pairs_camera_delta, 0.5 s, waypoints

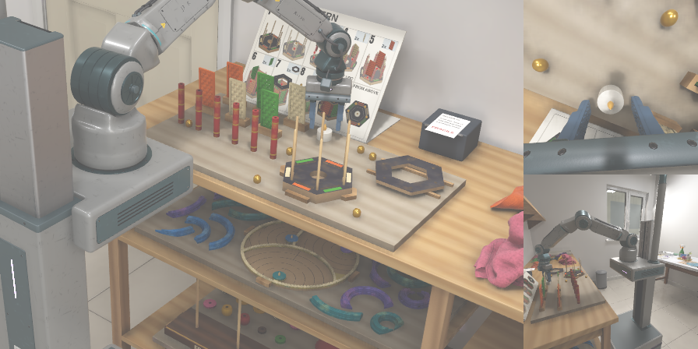R 160 -126 2193, -5 87 49, -99 -9 6, 54. Base. Camera 1027, 5 -87 -50

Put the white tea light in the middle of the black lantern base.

position x=-1 y=+12 z=+7 rotation rx=+0.3 ry=+0.9 rz=+0.1 | base forward=+0 left=+0 turn_left=+0.0
